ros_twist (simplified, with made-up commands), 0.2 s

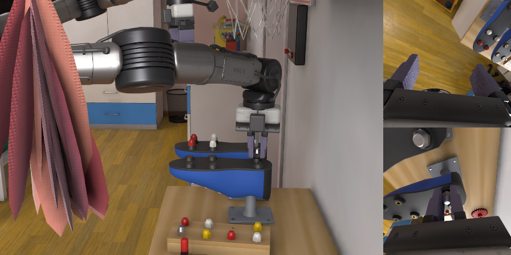R 673 -21 152, 0 0 -100, 94 -33 0, 14. L 544 297 362, 5 -3 -100, 13 -99 4, 94. Camera 375 -1044 500, 14 95 -27, 99 -15 -1

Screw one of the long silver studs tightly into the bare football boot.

right_twist: {linear: {x: 0.002, y: 0.000, z: -0.001}, angular: {x: 0.00, y: 0.00, z: -0.02}}
right_gripper: {position: 0.011}
left_twist: {linear: {x: 0.000, y: 0.000, z: 0.000}, angular: {x: 0.00, y: 0.00, z: 0.00}}
left_gripper: {position: 0.094}
